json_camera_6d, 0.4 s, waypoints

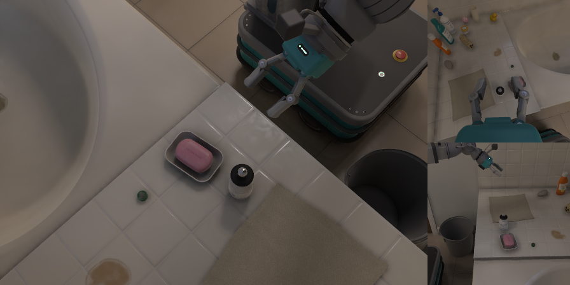R 68 -64 582, -66 63 41, -53 -78 33, 43. Camera 919, -2 -38 -92
{"arm": {"position": [0.068, -0.064, 0.582], "rotation": [-0.528, -0.001, -0.849, -0.532, -0.779, 0.331], "gripper": 0.043}}

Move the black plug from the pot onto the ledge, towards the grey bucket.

{"arm": {"position": [0.071, -0.027, 0.672], "rotation": [-0.528, -0.001, -0.849, -0.532, -0.779, 0.332], "gripper": 0.043}}
